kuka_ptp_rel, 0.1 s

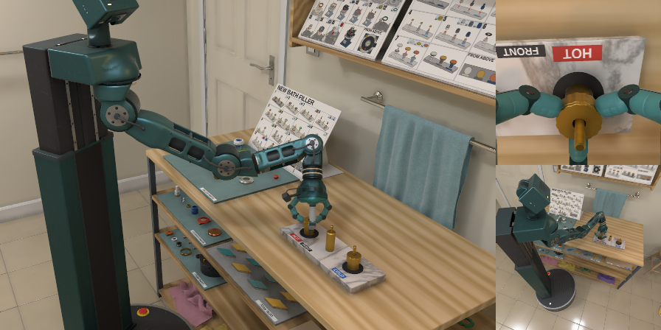R joints -34 54 53 -42 -107 -96, 578 247 54, 0 1 -100, -46 89 0, 34, tips 0 -25 135, 22 13 136, -22 13 136. Torso joints 558. Base. Camera 1064 -1053 899, -43 80 -42, 88 48 1

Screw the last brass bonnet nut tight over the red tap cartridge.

PTP_REL {A1 0.19, A2 2.70, A3 -5.98, A4 1.34, A5 -0.71, A6 5.99}
GRIP(19.5)
SET_thumb({thumb_x 0.0, thumb_y -6.0, thumb_z 4.4})
SET_index({index_x 7.5, index_y 5.0, index_z 6.5})
SET_middle({middle_x -7.5, middle_y 5.5, middle_z 7.5})
